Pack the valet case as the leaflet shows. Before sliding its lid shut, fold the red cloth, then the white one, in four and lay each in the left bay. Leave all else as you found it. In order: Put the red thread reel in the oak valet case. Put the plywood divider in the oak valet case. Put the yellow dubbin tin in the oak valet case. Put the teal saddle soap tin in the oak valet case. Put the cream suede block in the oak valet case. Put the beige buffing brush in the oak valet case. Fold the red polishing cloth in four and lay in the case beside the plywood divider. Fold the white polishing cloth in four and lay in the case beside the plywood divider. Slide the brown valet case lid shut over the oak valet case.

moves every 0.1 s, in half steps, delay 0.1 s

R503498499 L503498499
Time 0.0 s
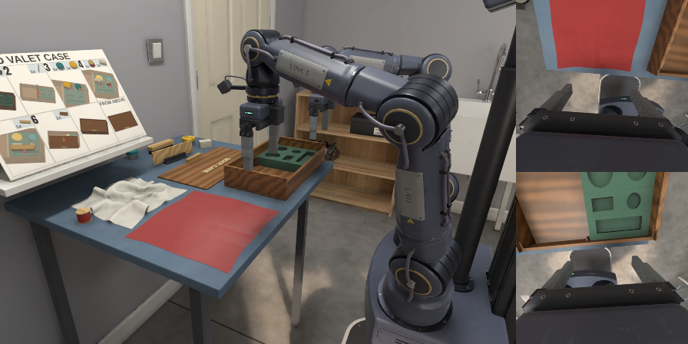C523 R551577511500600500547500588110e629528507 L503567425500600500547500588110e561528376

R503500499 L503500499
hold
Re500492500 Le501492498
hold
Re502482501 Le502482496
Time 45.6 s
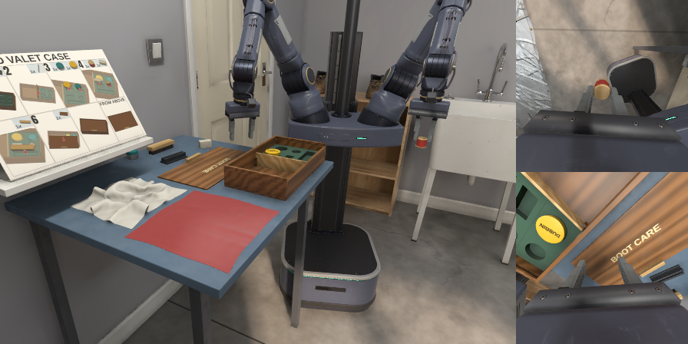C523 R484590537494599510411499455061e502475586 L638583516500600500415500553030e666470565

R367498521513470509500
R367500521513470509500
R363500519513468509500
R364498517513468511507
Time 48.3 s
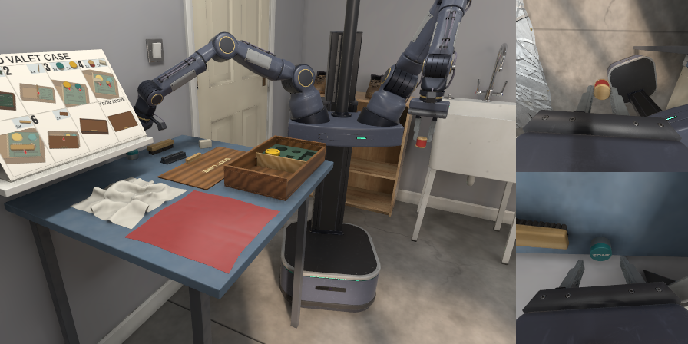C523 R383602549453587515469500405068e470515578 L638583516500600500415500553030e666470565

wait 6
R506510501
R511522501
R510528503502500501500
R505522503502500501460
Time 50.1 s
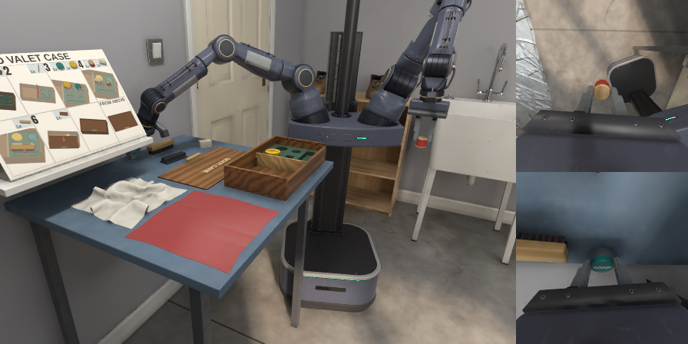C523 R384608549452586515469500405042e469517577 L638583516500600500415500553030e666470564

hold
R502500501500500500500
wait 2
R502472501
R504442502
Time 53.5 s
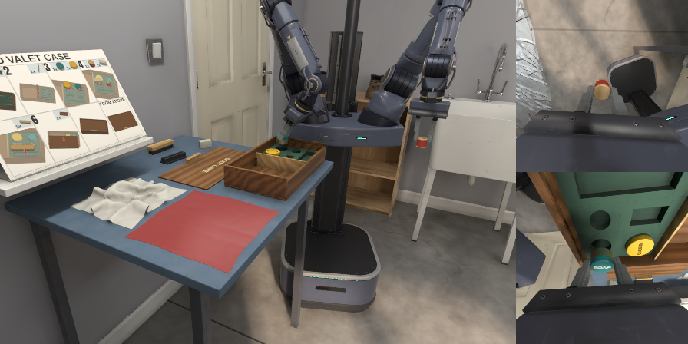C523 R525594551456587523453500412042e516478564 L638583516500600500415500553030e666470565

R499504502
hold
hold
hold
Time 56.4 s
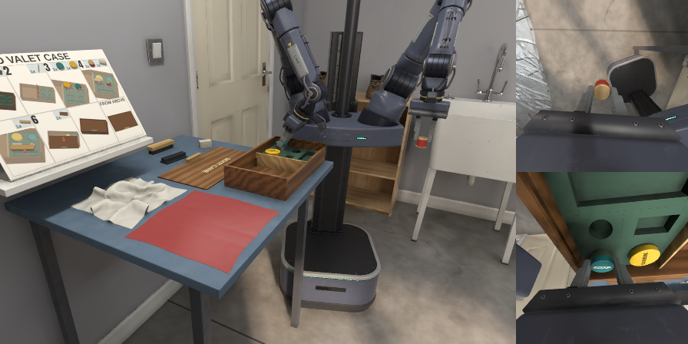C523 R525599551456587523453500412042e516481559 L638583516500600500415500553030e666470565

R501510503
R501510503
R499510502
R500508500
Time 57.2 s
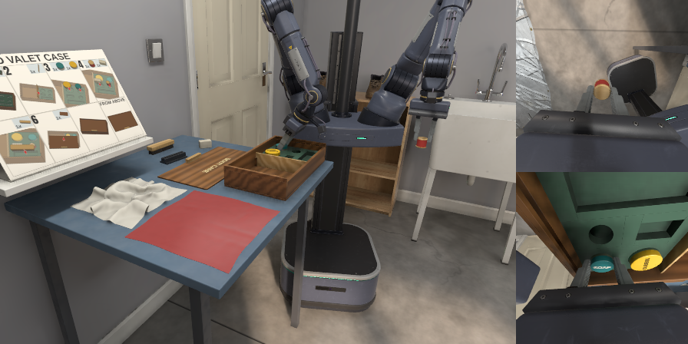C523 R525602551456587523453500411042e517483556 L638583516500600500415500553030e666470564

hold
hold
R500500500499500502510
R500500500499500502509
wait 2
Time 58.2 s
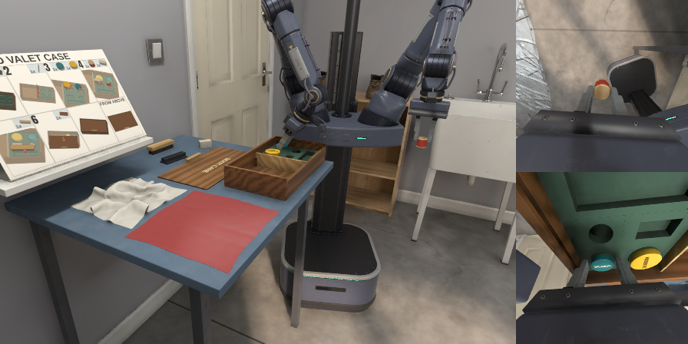C523 R525600551456587523453500412051e517482557 L638583516500600500415500553030e666470565

R481432511498514499500 L442500518500502500500
R457456523494538495500 L411500527500504500500
R431482535487562491500 L385502534
R409498544482580491500 L372502537500504500500
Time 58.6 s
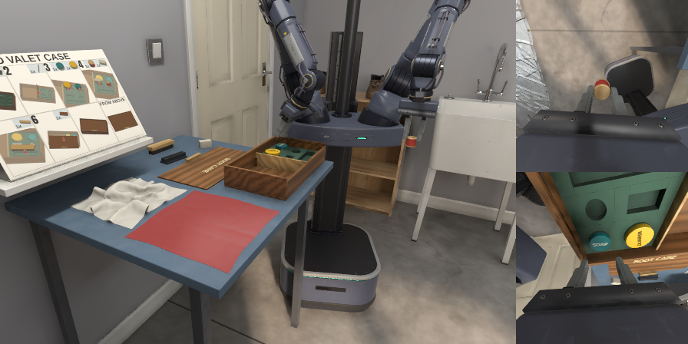C523 R521589553460588526444499417051e513474572 L627584519500600500416500554030e662470562

R400500548482588491500 L375500536
R397500549480592490500 L375500536499504502500
R398500547479590492500 L377500537499504502500
R394498546479590494500 L374502538501504503500
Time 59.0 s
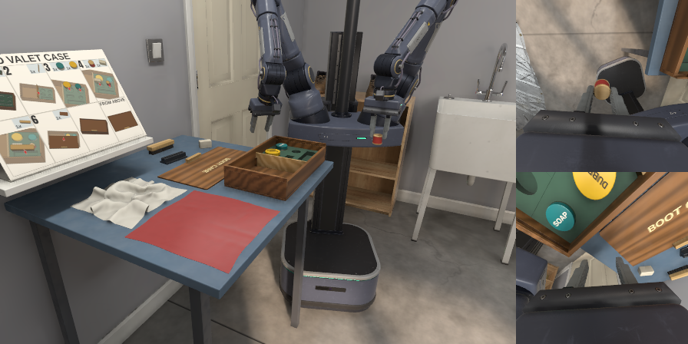C523 R501589562485594532406497465051e508471590 L601584526501600500417501556030e648470556

R391498544479590501500 L372502537501504503500
R389498543480592508500 L374502538
R389500543480592513500 L376500539500504500500
R386498544480592513500 L374500538500504500500
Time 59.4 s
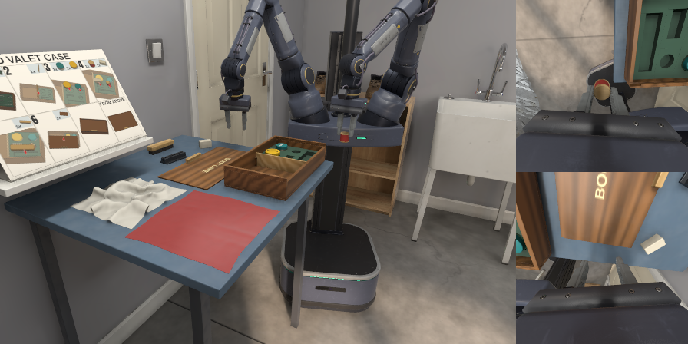C523 R479589571503598520404497529051e506470598 L575585533500600500418500558030e630474552

R392500542482586513500 L377502535499504502500
R398500539484584514500 L379502536499504502500
R418510530486570511500 L395508530
R445534521490544506500 L427528522499502502500
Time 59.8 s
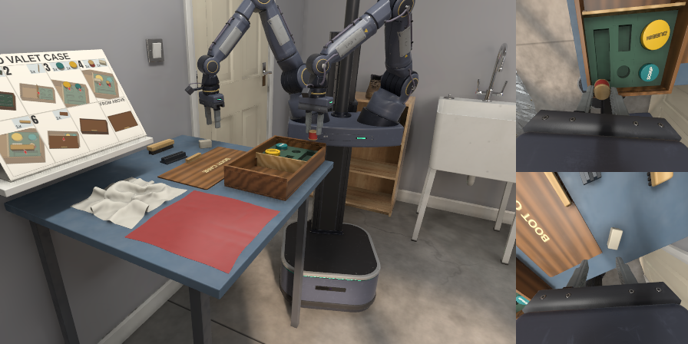C523 R453590580502600504447498585051e501474598 L546585541501600500420501560030e606482553

R469554513496522504500 L458544513
R488554505498508504500 L484548505
R499542502 L499538502
R504524502 L504524502
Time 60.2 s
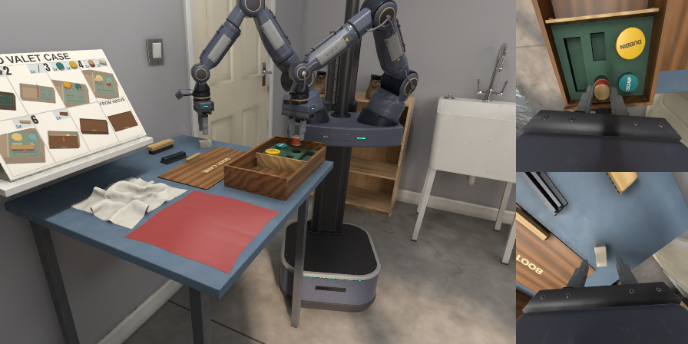C523 R447599582500600500461500592051e494478594 L537593543500600500421501561030e599487553

R504510502 L504510502
R502500501500500500500
hold
R502498501
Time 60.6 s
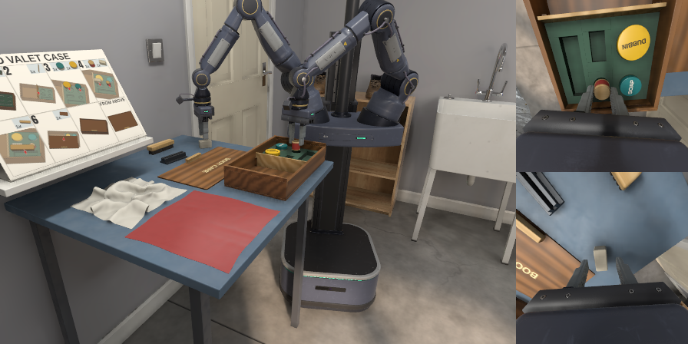C523 R447602582500600500461500592051e492480593 L537596543500600500421500561030e598488552

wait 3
L504500500
R504496500
hold
hold
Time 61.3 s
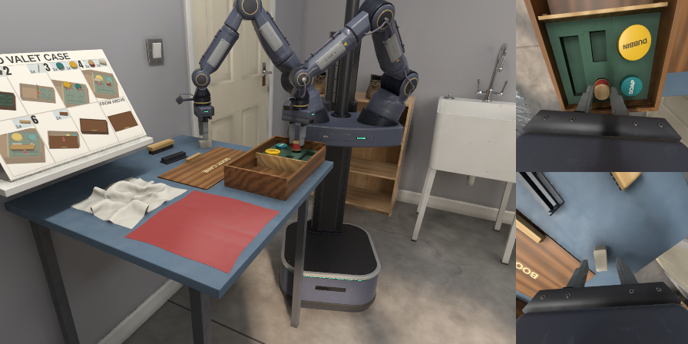C523 R447602582500600500461500592051e492480593 L538596543500600500421500561030e598488552

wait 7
L504502502
L503506504502502501500
L503510504
L501510503500500500500
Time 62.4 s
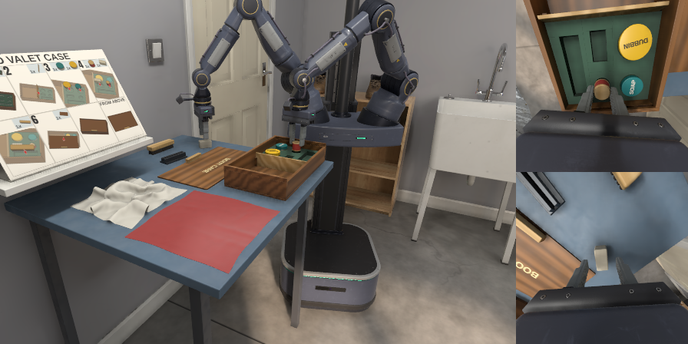C523 R447602582500600500461500592051e492480593 L538597543500600500421500561030e598488552

L502510501
L502510501
L504510502
L504510502
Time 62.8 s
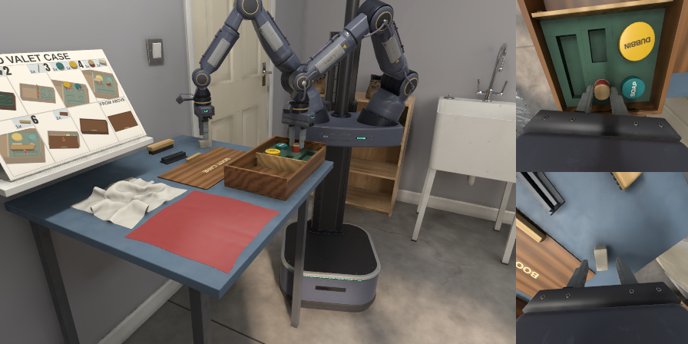C523 R447602582500600500461500592051e492480593 L538599543500600500421500561030e597489552

L502508501
L502508501
L501508503
L501510503
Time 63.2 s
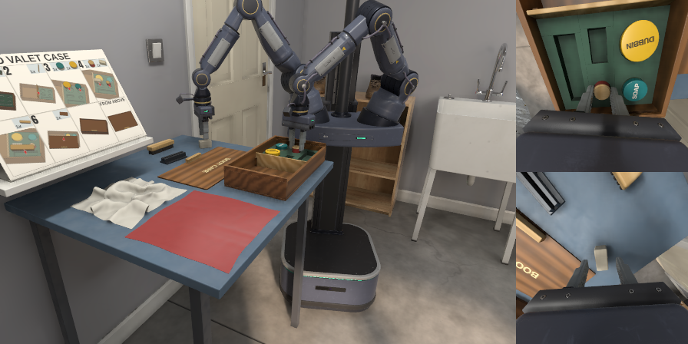C523 R447602582500600500461500592051e492480593 L538602543500600500421500561030e596490551

L501510503
L502498501
hold
hold
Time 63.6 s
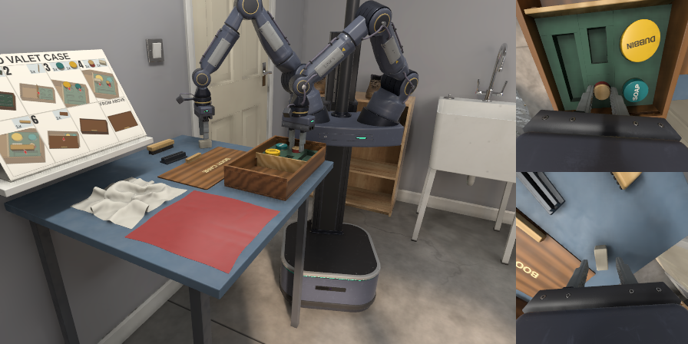C523 R447602582500600500461500592051e492480593 L538602543500600500421500561030e596491551

hold
hold
hold
R504512500 L503498504500500500510
R506524501 L503496504500500500509
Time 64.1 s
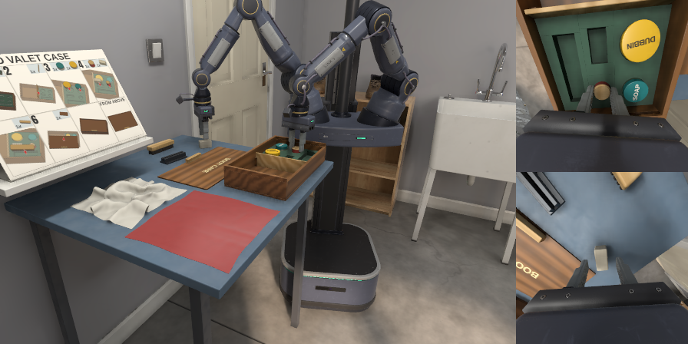C523 R447602582500600500461500592051e492480593 L538602543500600500421500561030e596491551

R506528501 L502484501
R504522502500500500460 L502466501
R504516502500500500460 L502440501
R502506501500500500460 L508426502
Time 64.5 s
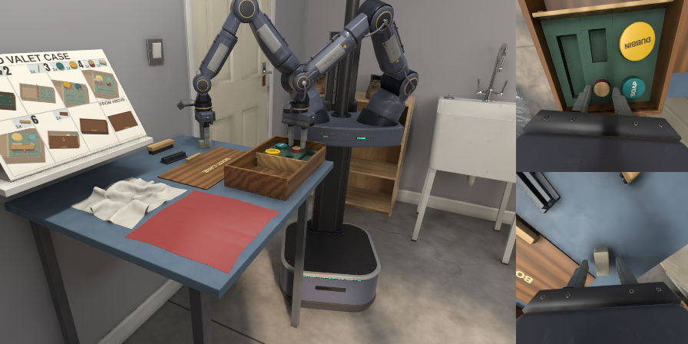C523 R448608582500600500461500592051e489482592 L538598543500600500421500561039e597489552

R502502501 L532424498
R502500501499500502460 L563438495
R504498502499500502470 L596464492
L616486491
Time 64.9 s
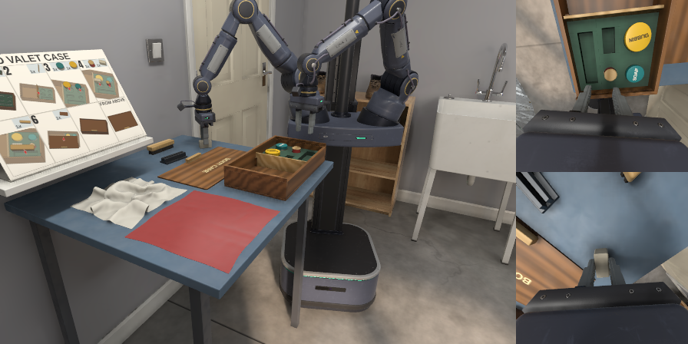C523 R448609582499600500461500592024e489483591 L549583542500600500421500561039e612478554

L629498488
L628500490
L631500489
L628500490
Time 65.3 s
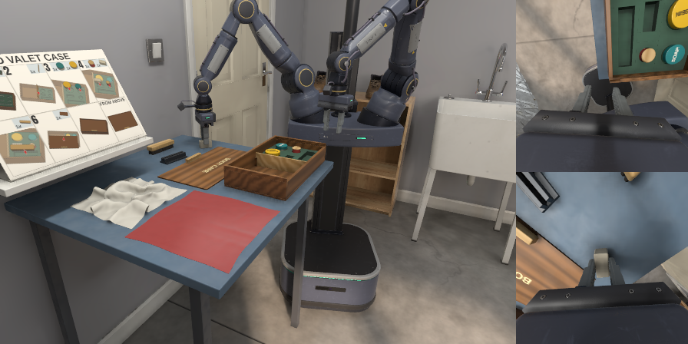C523 R448609582499600500461500592024e489483591 L572583540500600500421500561039e626473555

L631500489
L626498489
L628498490
L628500490
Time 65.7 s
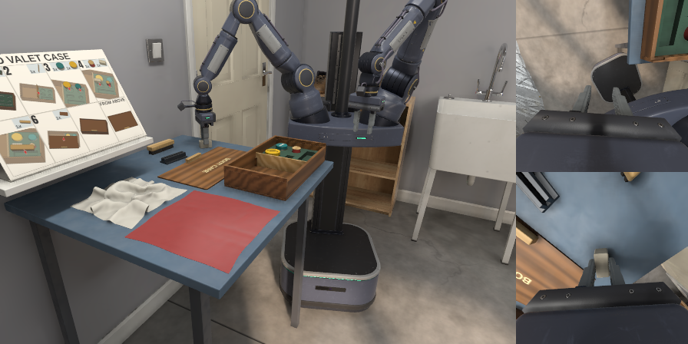C523 R448609582499600500461500592024e489483591 L598583538500600500421499561039e645468560

L626500489
L629500488
L623498490
L614498492
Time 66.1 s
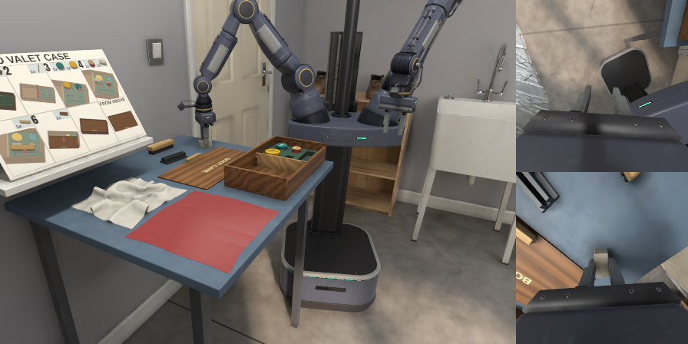C523 R448609582499600500461500592024e489483591 L624583536499600500421499561039e662467570

L589498493
L561500495
L530500497
hold
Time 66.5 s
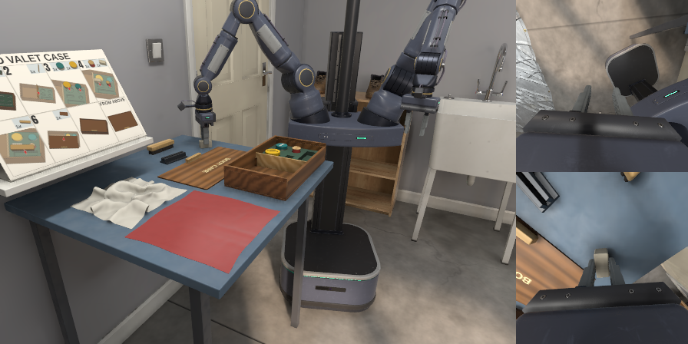C523 R448609582499600500461500592024e489483591 L640583534499600501421499561039e669467578

hold
hold
hold
hold
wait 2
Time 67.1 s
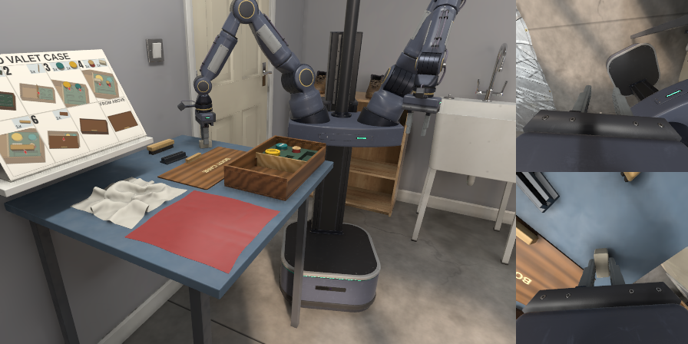C523 R448609582499600500461500592024e489483591 L640583534500600500421500561039e669467578

R502472501 L502500501
R502442501
R504414500 L502500501
R512402495500498500500
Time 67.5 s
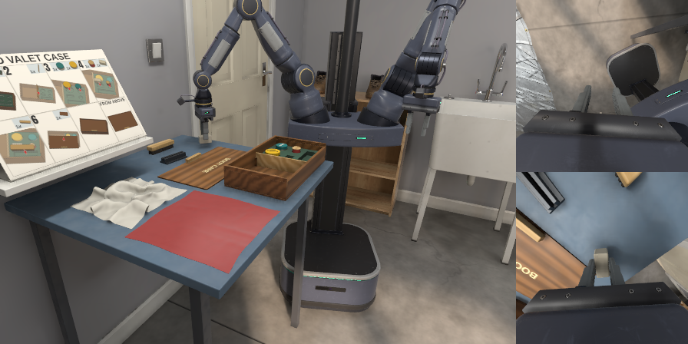C523 R448599582499600500461500592024e495478594 L640583534500600500421500561039e669467578

R536414478501490498500
R566438457501484498500
R591468438500478500500
R607488428500474500500
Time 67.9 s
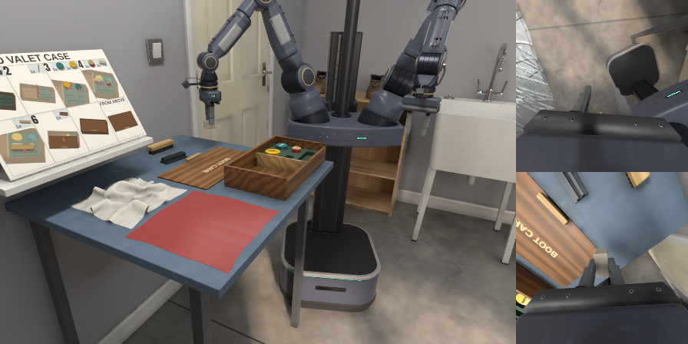C523 R457586576499600500454499589024e505471600 L640583534500600500421500561039e669467578

R614498425500472500500
R611498426499472497500
R611498426499474497500
R611500426498474499500
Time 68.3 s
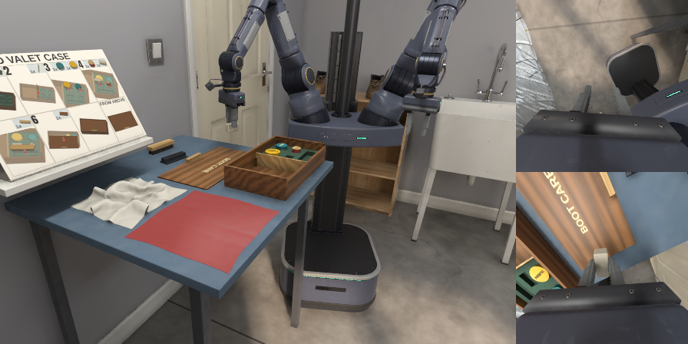C523 R480585560500600500437499578024e510468603 L640583534500600500421500561039e669467578

R614500425498472499500
R614500425498472499500
R611498426501474498500
R612498424501474498500
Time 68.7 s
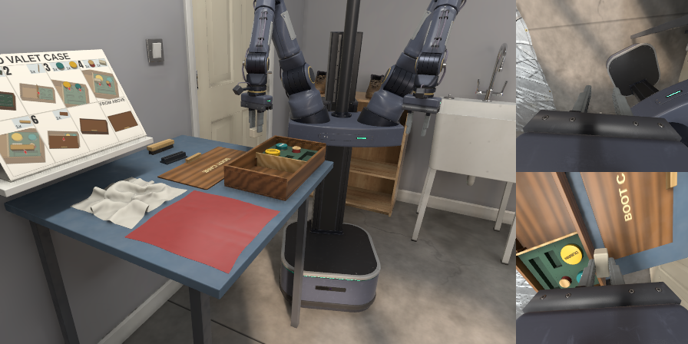C523 R503585544499600500423499564024e511469598 L640583534500600500421500561039e669467578

R608500427498474499500
R601504432498476499500
R576522451498482499500
R549540469501488498500
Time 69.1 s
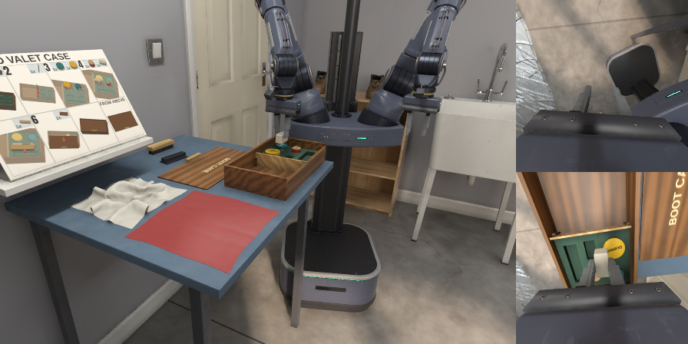C523 R525586529499600500413499550024e512471584 L640583534500600500421500561039e669467578

R522548487
R506542496498498499500
R499528502
R498512504
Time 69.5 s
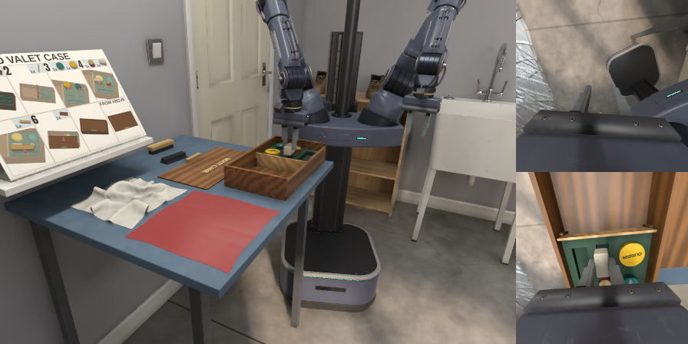C523 R529595526500600500411500546024e513475572 L640583534500600500421500561039e669467578

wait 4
R499500502
hold
hold
R499498502
hold
hold
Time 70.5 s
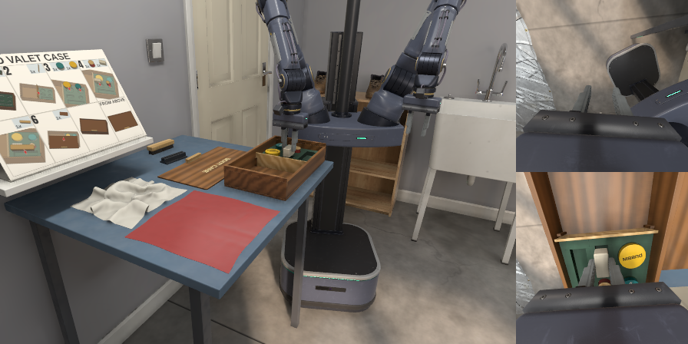C523 R529596526500600500411500546024e513475571 L640583534500600500421500561039e669467578

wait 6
R499502502e493506496
R499506502
R499510502
R499510502
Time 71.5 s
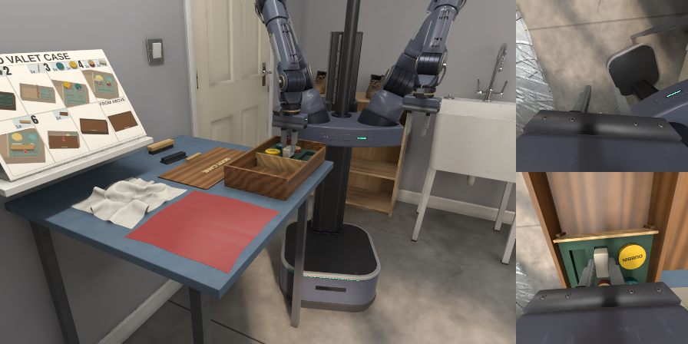C523 R529597526500600500411500546024e512476571 L640583534500600500421500561039e669467578

R499510502
R501510503
R501510503
R502508501
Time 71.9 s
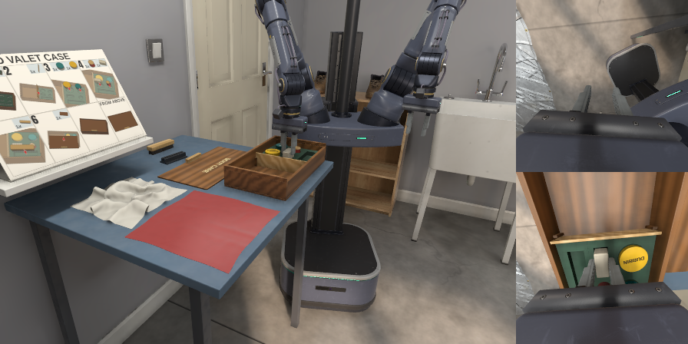C523 R529600526500600500411500546024e512477569 L640583534500600500421500561039e669467578

R500508500
R499510502
R499510502
R501510503
